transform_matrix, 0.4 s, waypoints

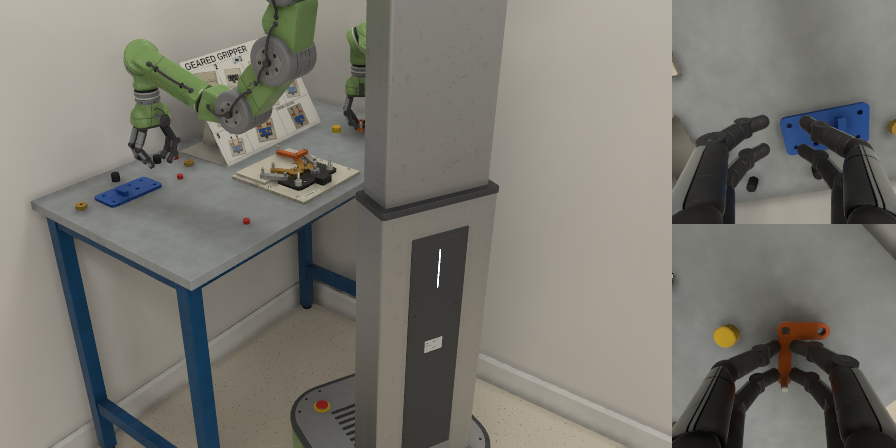R 559 -211 36, 1 0 -100, -46 -89 0, 8, tips 19 -10 146, 18 14 146, -18 13 146, -18 -12 146. L 463 421 84, 0 -2 -100, -20 98 -1, 32, tips 19 24 147, 18 -24 146, -18 -24 146, -18 24 147. Base. Camera -1185 742 776, 79 -39 -48, -45 -89 -1
right matrix: 0.886 -0.463 0.007 0.559 -0.463 -0.886 0.002 -0.211 0.005 -0.005 -1.000 0.036; gripper: 0.008; thumb: 0.019 -0.010 0.146; index: 0.018 0.014 0.146; middle: -0.018 0.013 0.146; ring: -0.018 -0.012 0.146
left matrix: -0.980 -0.201 -0.003 0.463 -0.201 0.979 -0.016 0.421 0.006 -0.015 -1.000 0.084; gripper: 0.032; thumb: 0.019 0.024 0.147; index: 0.018 -0.024 0.146; middle: -0.018 -0.024 0.146; ring: -0.018 0.024 0.147
base: 0.000 0.000 0.000

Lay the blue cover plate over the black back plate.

right matrix: 0.886 -0.463 0.003 0.559 -0.463 -0.886 0.003 -0.211 0.002 -0.004 -1.000 0.046; gripper: 0.000; thumb: 0.018 0.017 0.131; index: 0.018 -0.024 0.123; middle: -0.018 -0.025 0.123; ring: -0.018 0.023 0.124
left matrix: -0.918 -0.396 -0.004 0.477 -0.396 0.918 -0.006 0.525 0.006 -0.004 -1.000 0.062; thumb: 0.019 0.025 0.146; middle: -0.018 -0.025 0.146
